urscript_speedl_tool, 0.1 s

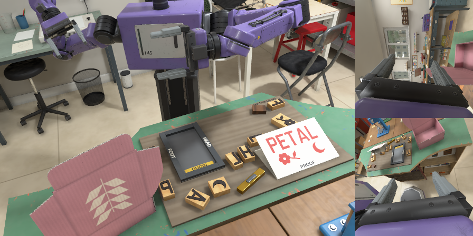R -433 418 996, 47 67 -58, -86 22 -46, 94. L -79 324 666, -97 -1 -23, 4 98 -20, 94. Base. Camera 738, -6 62 78, 100 10 0

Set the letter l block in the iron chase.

speedl(in_tool([0.000, 0.000, 0.000, 0.00, 0.00, 0.00]), a=5) # right
rq_move(0) # right
speedl(in_tool([0.200, 0.281, 0.021, -0.95, 1.30, 1.02]), a=5) # left
rq_move(0) # left
set_base([0.000, 0.000, 0.00])
